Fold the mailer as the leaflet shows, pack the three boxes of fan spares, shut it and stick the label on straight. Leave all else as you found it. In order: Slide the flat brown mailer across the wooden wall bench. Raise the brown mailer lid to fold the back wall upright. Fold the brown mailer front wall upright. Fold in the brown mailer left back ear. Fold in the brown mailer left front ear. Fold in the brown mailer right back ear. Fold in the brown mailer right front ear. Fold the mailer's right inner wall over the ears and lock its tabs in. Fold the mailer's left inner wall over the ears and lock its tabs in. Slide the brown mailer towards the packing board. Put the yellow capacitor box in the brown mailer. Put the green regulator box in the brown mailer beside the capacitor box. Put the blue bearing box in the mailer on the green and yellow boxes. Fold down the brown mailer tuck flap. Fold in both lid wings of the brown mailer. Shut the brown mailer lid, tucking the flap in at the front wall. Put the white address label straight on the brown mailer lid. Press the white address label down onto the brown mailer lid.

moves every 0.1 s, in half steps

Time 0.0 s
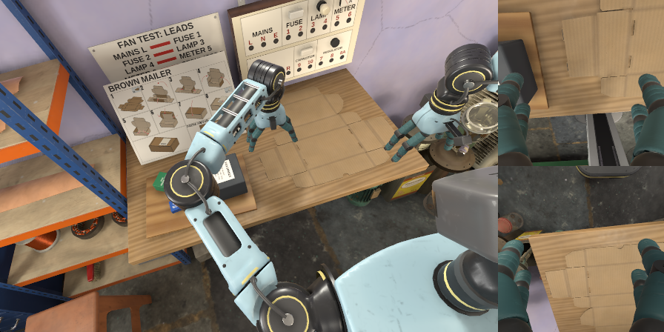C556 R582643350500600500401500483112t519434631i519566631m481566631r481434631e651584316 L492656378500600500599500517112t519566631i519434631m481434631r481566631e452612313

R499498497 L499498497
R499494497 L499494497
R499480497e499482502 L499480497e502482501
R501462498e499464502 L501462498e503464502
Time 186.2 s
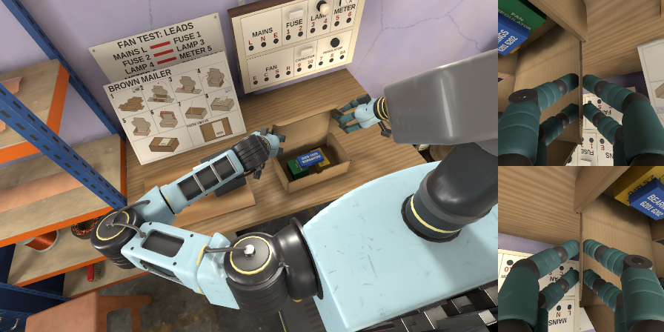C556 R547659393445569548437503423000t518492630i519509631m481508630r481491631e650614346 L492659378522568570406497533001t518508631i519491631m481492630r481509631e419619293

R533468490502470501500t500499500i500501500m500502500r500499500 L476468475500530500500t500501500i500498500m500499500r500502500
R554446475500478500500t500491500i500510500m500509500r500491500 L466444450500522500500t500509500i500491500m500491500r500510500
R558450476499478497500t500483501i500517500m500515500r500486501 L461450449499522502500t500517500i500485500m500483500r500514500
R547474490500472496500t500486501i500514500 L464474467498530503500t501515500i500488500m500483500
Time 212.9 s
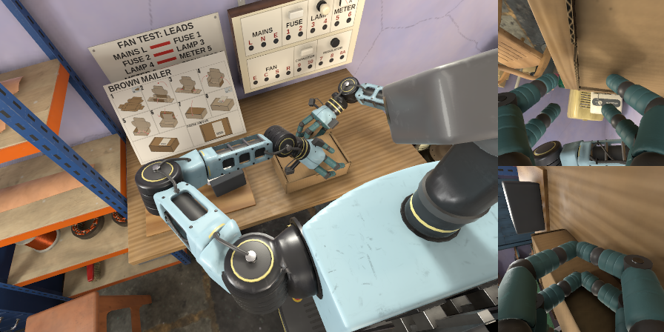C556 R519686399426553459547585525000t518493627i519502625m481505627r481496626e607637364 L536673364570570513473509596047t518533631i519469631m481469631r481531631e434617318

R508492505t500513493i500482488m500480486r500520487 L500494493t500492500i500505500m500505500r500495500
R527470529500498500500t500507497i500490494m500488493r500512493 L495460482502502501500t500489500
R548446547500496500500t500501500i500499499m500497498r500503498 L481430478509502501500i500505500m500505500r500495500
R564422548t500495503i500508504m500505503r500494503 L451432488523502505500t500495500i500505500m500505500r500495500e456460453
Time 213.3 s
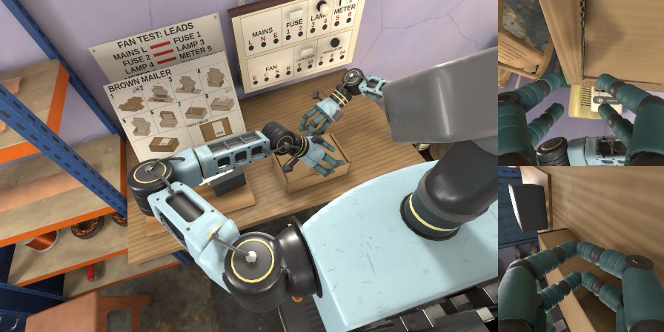C556 R524680405426553458546585526000t518491628i519503625m481506627r481494626e606635365 L534666362570570515473506596033t518523631i519474631m481473631r481527631e432614316

R570412535501498498500m500505503r500494503 L425452502535504505500i500505500m500505500r500495500e448468436
R565418520501500491500t500493502i500510503m500508503r500492503 L407470516542504508500t500495499i500508498m500508498r500492498e445482422
R554434508500500481500t500493502i500510503m500509503r500491503 L399480521545504507500t500499500i500501500m500501500r500499500e451494417
R538452496499500471500t500494501i500510502m500509502r500491502 L397482524547504509500i500501500m500501500r500499500
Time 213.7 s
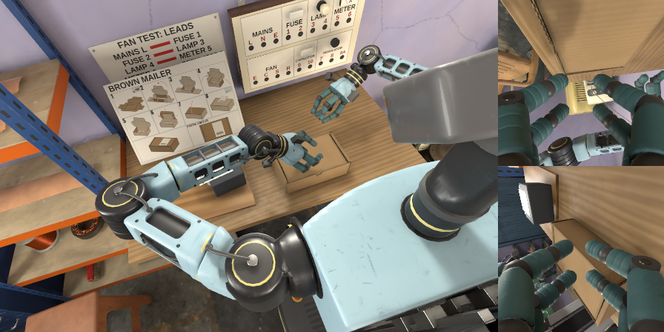C556 R535667409430558459552581526014t518484631i519514629m481514630r481486630e613628367 L518660365567567531476481595025t518520630i519479630m481479630r481522630e423610304

R526468486500498462500t500497501i500506502m500505501r500495502 L395484523548504510500t500502501i500498501m500499501
R518476479499498457500t500500499i500502501m500502500r500498501 L396482521548504510500
R515480476500500455500t500502500m500499500r500501500 L396484521548504510500
R515480476500500455500i500498500 L396484521547504509500
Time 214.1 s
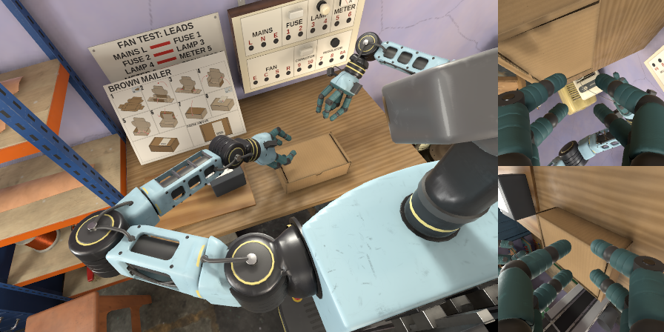C556 R539663406447574458571566526018t518483631i519517631m481517631r481483631e615621368 L499657370565560547480453586028t518522631i519478631m481478631r481522631e417610287

R517482477500500455500m500498500r500502500 L396484521547504509500
R517482477500498455500t500501500 L392486516548504510500
R515482476500498455500i500499500e473458513 L389488510548502510500
R515482476500500455500t500501499m500499500r500501500 L385492498548502510500
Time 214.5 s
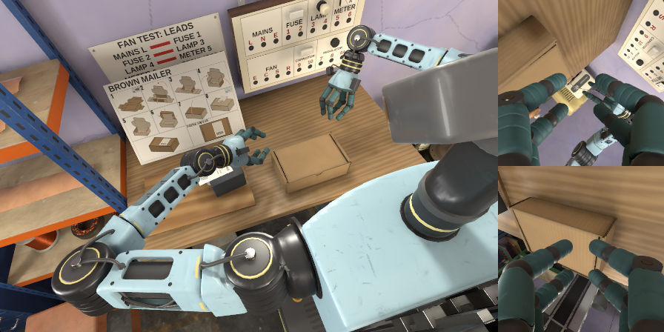C556 R542660402469585458586544527015t518484631i519516631m481516631r481484631e613614370 L480655373563547561485430570028t518522631i519478631m481478631r481522631e415611273

R515482476500500455500t500501500m500499500r500501500 L381496486548504510500
R518482476499500454500t500501500i500499500 L377500474548504510500
R515482476499498454500t500501500i500498500m500499500r500501500 L372502466548504510500
R517482477499498454500m500499500r500501500 L370502462550504508500
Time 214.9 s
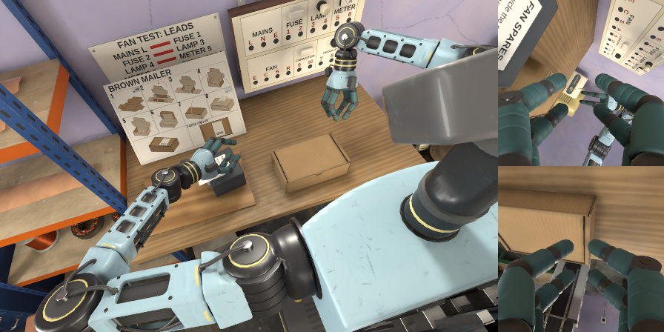C556 R545658399490590458594523526014t518485631i519515631m481515631r481485631e608609371 L461654369563535570490415551028t518522631i519478631m481478631r481522631e416609260

R513484480501500458500 L369502459550504508500
R511490486501500472500 L368502458550504508500
L370502458550504508500
L375506458550504508500
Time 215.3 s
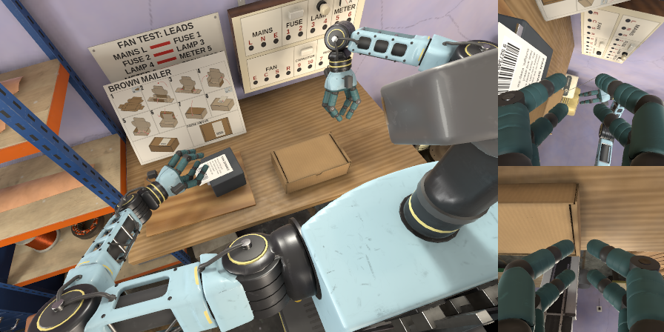C556 R547656396507591459596505526012t518486631i519514631m481514631r481486631e604606372 L438655362563516576495403525028t518522631i519478631m481478631r481522631e416608255

L387518461545504507500
L411542469535504505500
R501500498 L440572478524504503500
L470602488513502501500
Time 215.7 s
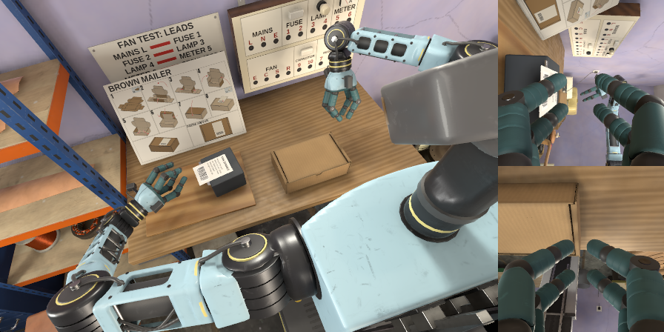C556 R547656396507591459596504527012t518486631i519514631m481514631r481486631e603606372 L419663356564501577499400502028t518522631i519478631m481478631r481522631e416613261

L492610495e505564570
L504580498
hold
hold
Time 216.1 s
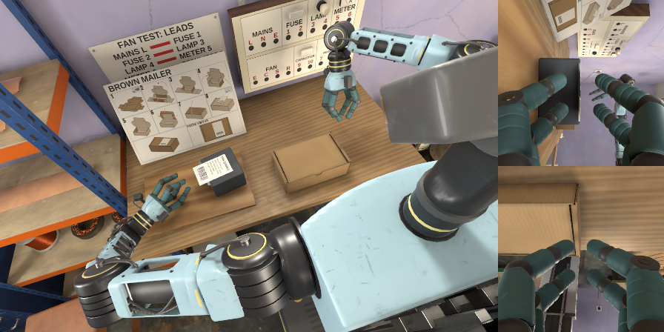C556 R547656396507591458596505527012t518486631i519514631m481514631r481486631e603606372 L418675356564499577499400500028t518522631i519478631m481478631r481522631e416622270

hold
L506500499
L508500503
L517500514
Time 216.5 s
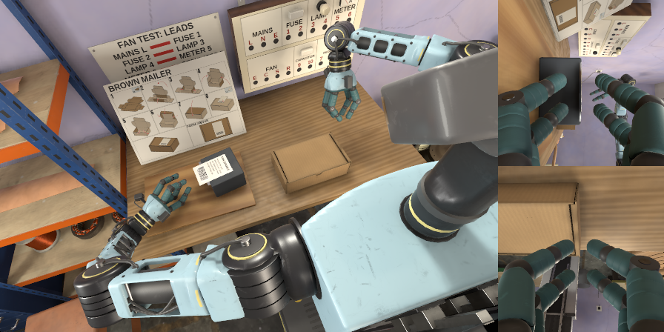C556 R547656396507591458596505527012t518486631i519514631m481514631r481486631e603606372 L419676356564500577499400500028t518522631i519478631m481478631r481522631e416622270

L530498524501500503500
L538498529
L540498530
L540498530
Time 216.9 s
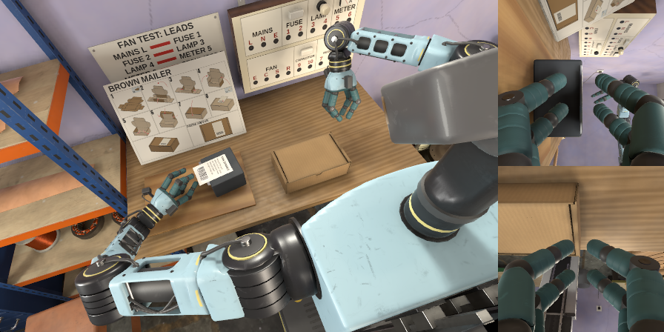C556 R547656396507591458596505527012t518486631i519514631m481514631r481486631e603606372 L424676361564500577500400500028t518522631i519478631m481478631r481522631e416622271

L537498528
L524498518
hold
hold
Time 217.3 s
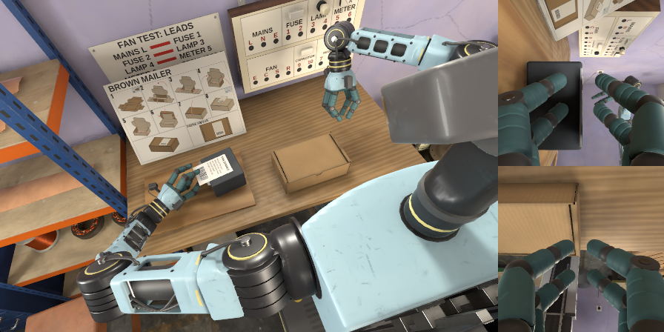C556 R547656396507591458596505527012t518486631i519514631m481514631r481486631e603606372 L428676365564500577500400500028t518522631i519478631m481478631r481522631e416622272

Lt500494500i500505500m500505500r500496500
hold
Lt500494500i500505500m500505500r500496500
Lt500494500i500505500m500505500r500496500
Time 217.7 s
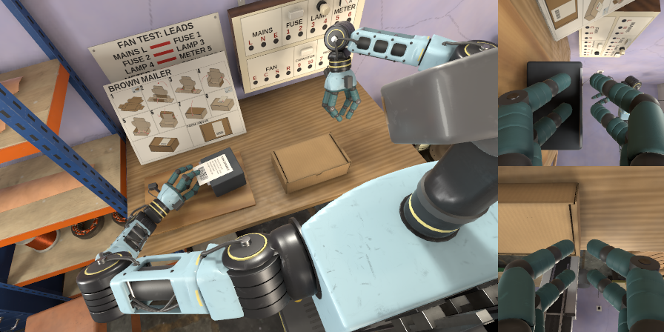C556 R547656396507591458596505527012t518486631i519514631m481514631r481486631e603606372 L428676365564500577500400500018t518516631i519482631m481482631r481519631e416622272

Lt500494500i500505500m500505500r500496500
Lt500494500i500505500m500505500r500496500
Lt500494500i500505500m500505500r500496500
Lt500494500i500505500m500505500r500496500
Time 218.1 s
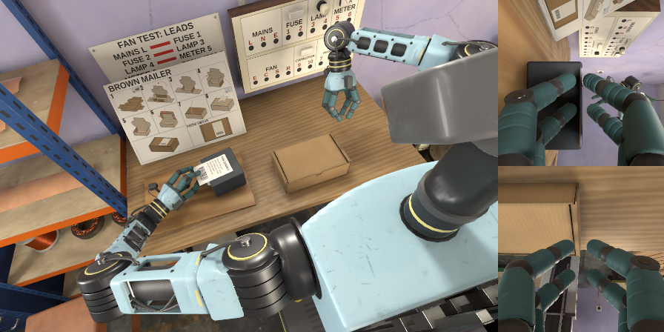C556 R547656396507591458596505527012t518486631i519514631m481514631r481486631e603606372 L428676365564500577500400500004t518509631i519488631m481488631r481514631e416622272

Lt500495500i500505500m500505500r500496500
Li500505500m500505500r500496500
Lt500499499i500505500m500505500r500496500
Li500505500m500504500r500496500
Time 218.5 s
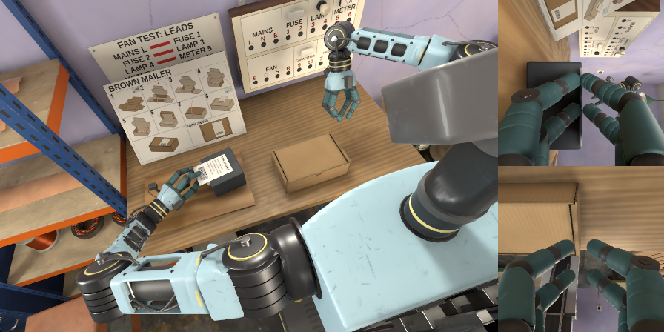C556 R547656396507591458596505527012t518486631i519514631m481514631r481486631e603606372 L428676365564500577500400500000t518506632i519492632m481493631r481510631e416622272

Lr500498500
Lt500492497i500510496m500509496r500492497e502510497
Lt500491496i500510494m500510494r500491495e504518490
Lt500490496i500511494m500511494r500490495e505524484
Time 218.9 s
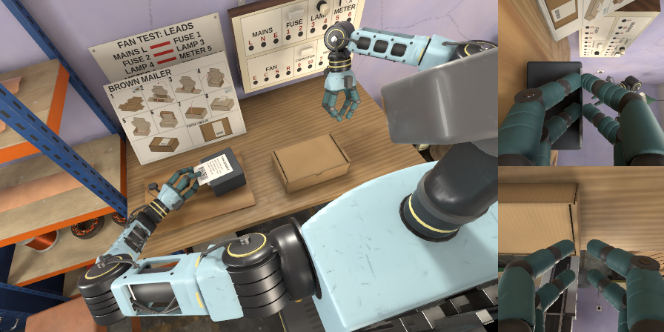C556 R547656396507591458596505527012t518486631i519514631m481514631r481486631e603606372 L428676365564500577500400500000t518505631i519494631m481495631r481508630e417623271

Lt500490496i500512493m500512494r500489495e507528481
L504498498t500489496i500514493m500513493r500489495e508532484
Lt500489495i500515492m500515492r500488494e511532479
Lt500488494i500516491r500487493e513534480
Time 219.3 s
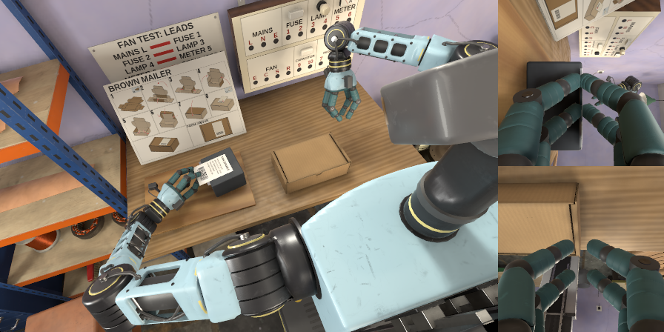C556 R547656396507591458596505527012t518486631i519514631m481514631r481486631e603606372 L428676365564500577501400500000t519505631i519494631m481495630r481507630e418628268

L504498498500502500500i500518491m500517491r500485493e515538484
Lt500487494i500519490r500484492e518542483
Lt500486493i500520489m500518490r500483491e522546483
Li500521488m500520489r500482491e525550483
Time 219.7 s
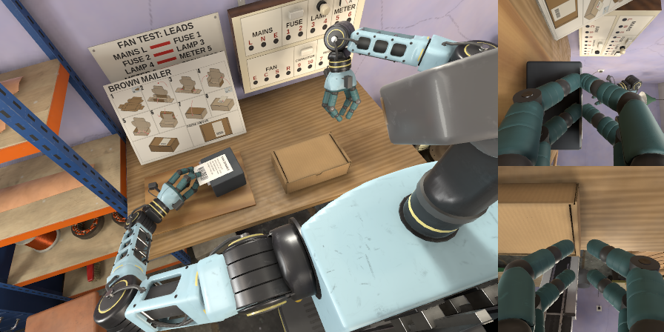C556 R547656396507591458596505527012t518486631i519514631m481514631r481486631e603606372 L428676365565501576501400500000t519504631i519494631m481496630r481507630e421634264

Lt500485492i500522487m500521488r500481490e531556484
Lt500484491i500523486m500522487r500480489e536560488
Lt500483491i500524485m500523486r500479488e540564493
Lt500483490i500525484m500524485r500478486e546566499
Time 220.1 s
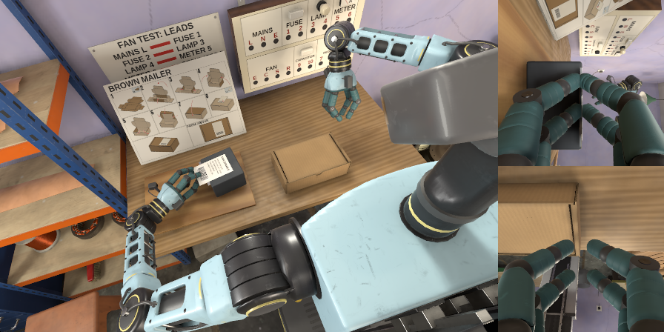C556 R547656396507591458596505527012t518486631i519514631m481514631r481486631e603606372 L428676365565501576501400500000t519504631i519494631m481496630r481507630e426644261

L503498499t500482490i500526483m500525484r500477485e552568505
Lt500481489i500527482m500525483r500476484e556568512
Li500526483m500526482r500475484e560566522
Lt500482489i500528481m500527481r500474483e562562530
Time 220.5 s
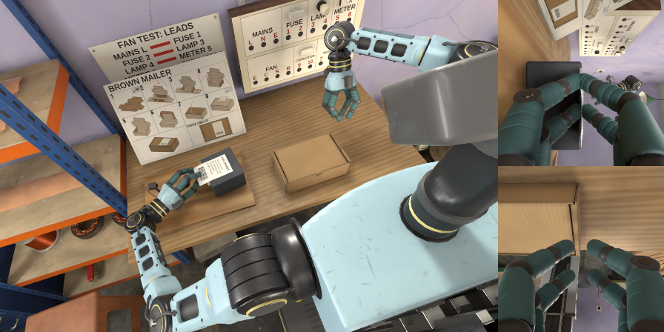C556 R547656396507591458596505527012t518486631i519514631m481514631r481486631e603606372 L428675365565500576501400500000t519502630i519495630m481496630r481506630e436656262

L503492499t500481488i500529480m500528480r500473482e549546527
L504482500i500531479m500529479r500472481e529524514
L506472502t499481488i500531478m500530478r500471480
L509464501t499480487i500532476m500531477r500470479
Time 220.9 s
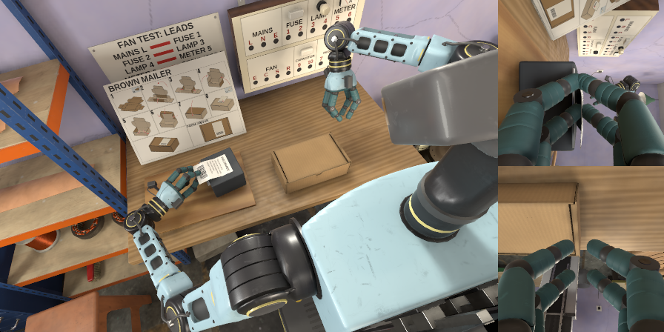C556 R547656396507591458596505527012t518486631i519514631m481514631r481486631e603606372 L429673365565500576500400500000t519502629i519494631m481496630r481506630e442661265

L509458501i500534475m500532476r500469478
L509452501t500480487i500534474m500533475r500468477
L509436501500500500500i500535473m500533474r500468476
L511418502t500479486i500537471m500534473r500467475
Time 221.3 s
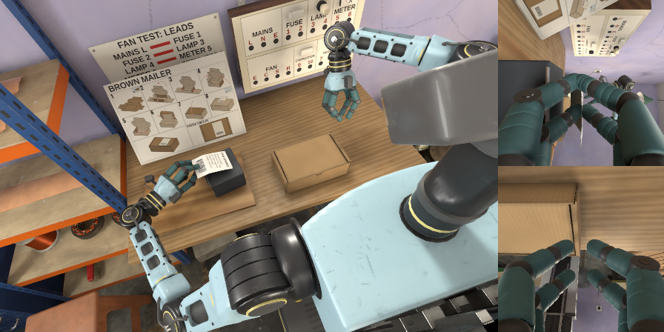C556 R547656396507591458596505527012t518486631i519514631m481514631r481486631e603606372 L430664366565501576501400501000t519500629i519493632m481496630r481506630e441660263

L526418507495494504500t500478485i500538469m500535471r500466473
L555436514487486506500i500539467m500535470r500465472
L583460522480478509500t499477484i500540466m500536469r500465471
L603480528475472510500t499477483i500541465m500537468r500464470
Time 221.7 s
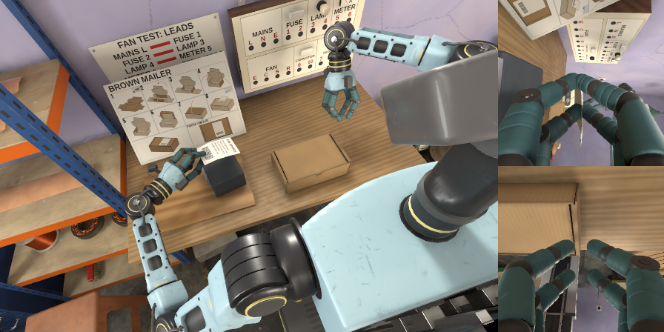C556 R547656396507591458596505527012t518486631i519514631m481514631r481486631e603606372 L439654369557511581504401510000t519500628i519492632m481496630r481506630e440658256

L614490530473470513500t499476482i500542463m500537466r500463469
L617494532470468514500i500543462m500538466r500463468e450438475
L621494530470470514500t500476482i500544461m500539465r500462467e439434506
L624494529473470513500t500475482i500544460m500539464r500461466e468480543
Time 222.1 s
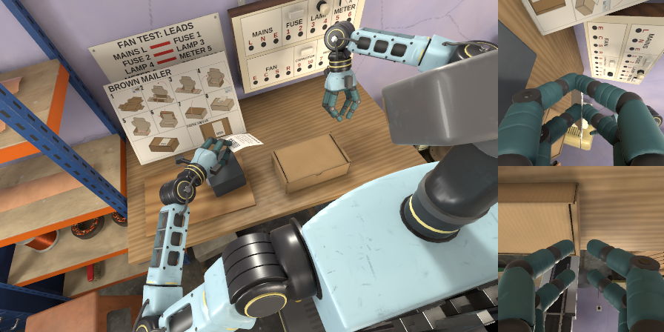C556 R547656396507591458596505527012t518486631i519514631m481514631r481486631e603606372 L456654375542529586509404528000t519500628i519492632m481497630r481506630e433649251

L621494530475470513500t500475481i500545459m500539463r500461465e514542575
L615492531475466513500
L609492530475464513500
L609490522477464514500e550548637
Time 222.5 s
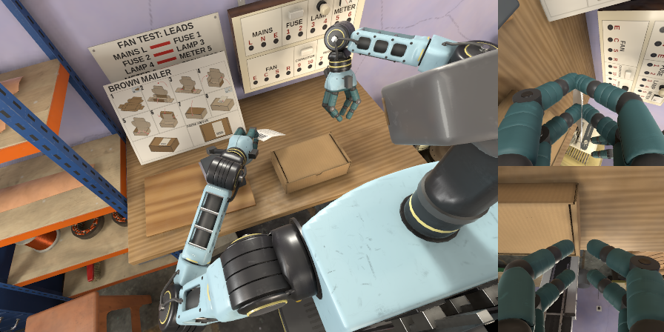C556 R547656396507591458596505527012t518486631i519514631m481514631r481486631e603606372 L479654380520547586509412546000t519499628i519492632m481497630r481506630e439659266

L611482516485472512500e468456650
L578490505492478509500e399360640
L543502496494482506500e388312623
L510512492492482505500e419308600
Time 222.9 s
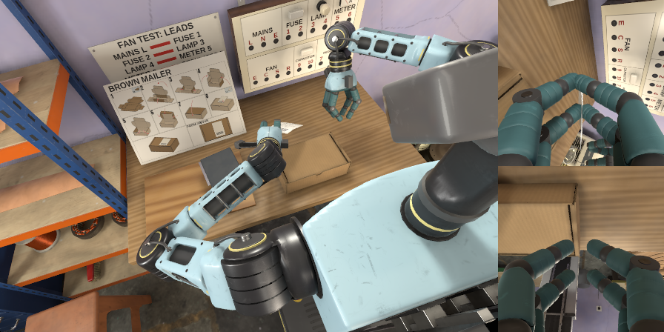C556 R547656396507591458596505527012t518486631i519514631m481514631r481486631e603606372 L493652382507551585507414551000t519499628i519492632m481497630r481506630e429644291

L504510493492482505500e464358582
L512506496492482505500e500410574
L537508490494476506500e538440596
L558508483496468510500e573460620
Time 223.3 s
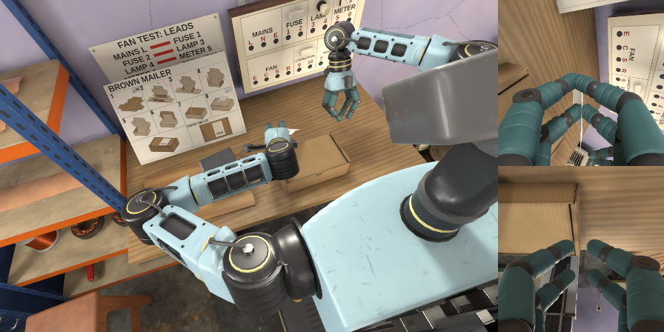C556 R547656396507591458596504527012t518486631i519514631m481514631r481486631e603606372 L496654381493554584502416554000t519499628i519492632m481497630r481506630e427625306

L572508477499460513500e607476633
L577508473500458514500e629484625
L579508470502456515500e645486612
L581508466501456513500e665436603
